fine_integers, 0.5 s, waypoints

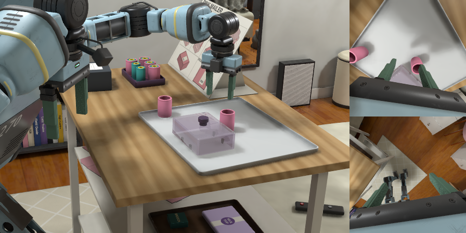R 360 -239 288, 0 0 -100, 0 -100 0, 110. L 505 477 108, 0 0 -100, 97 -26 0, 60. Base. Camera 805 -1110 698, -25 89 -38, 96 28 2
35983,-23921,28822,31416,2,34,11000,50482,47720,10774,-24920,-19076,-37,6026,0,0,0

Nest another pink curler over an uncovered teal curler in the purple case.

35993,-23949,28817,31421,2,34,11000,53872,44381,9426,-23383,-20969,-53,6026,4,-7,0
